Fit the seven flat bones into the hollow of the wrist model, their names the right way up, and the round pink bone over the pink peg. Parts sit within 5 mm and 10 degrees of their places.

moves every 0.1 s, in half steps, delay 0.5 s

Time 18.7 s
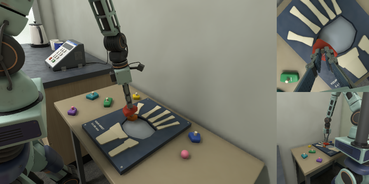C527 R495599408521598503519499402012e449452384

R500500500
hold
R500500500
R499508499500502500500
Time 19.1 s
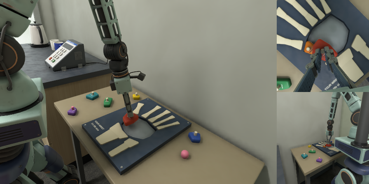C527 R496605402521598503516499401012e453455386

R497518497
R499522499
R499524499
R496522501
R494518502
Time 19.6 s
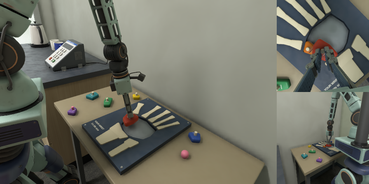C527 R496606402521598503516499401012e453455387

R496510504
R499508501500500500512
R500504500
hold
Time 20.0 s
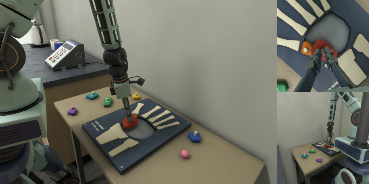C527 R495611401521598502515499401012e455458391

hold
R500498500
R500488500
R500474503
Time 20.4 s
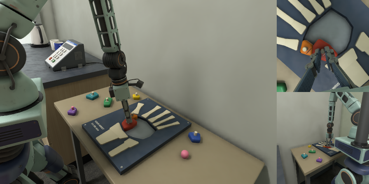C527 R495613402521598502515499401018e455460394

R500456518500492503500
R503448540498480504500
R511458567498464504500
R511476591498450507500
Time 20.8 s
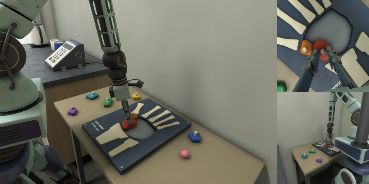C527 R495613402521598502515499401024e455461394

R514492603497442508500
R513498603495440510500
R512500604497440508500
R513500606495442507500
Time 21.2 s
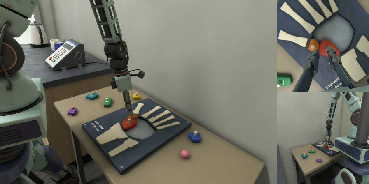C527 R495604408519598504525499403024e453455386

R512500604494442505500e554558522
R512500604494440505500e549564529
R514504603494440505500
R512508599494442502500
